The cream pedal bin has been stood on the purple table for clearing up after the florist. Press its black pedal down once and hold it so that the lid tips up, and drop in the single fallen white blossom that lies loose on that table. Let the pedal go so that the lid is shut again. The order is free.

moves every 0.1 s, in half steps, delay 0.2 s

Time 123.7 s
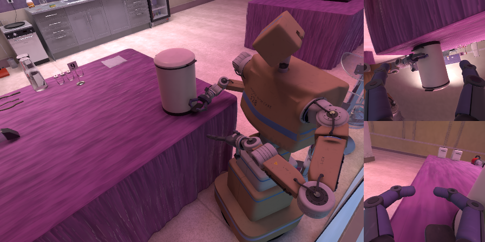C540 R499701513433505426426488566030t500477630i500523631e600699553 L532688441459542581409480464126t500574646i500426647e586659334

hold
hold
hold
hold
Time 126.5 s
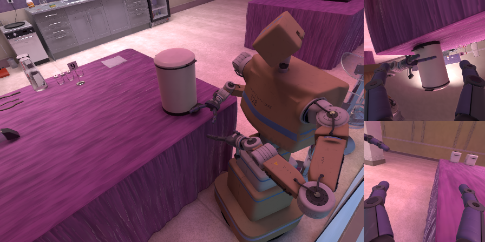C540 R511695486440504420420489560126t500426646i500574646e606701539 L532688440459542581409480464126t500574646i500426647e586659334

done
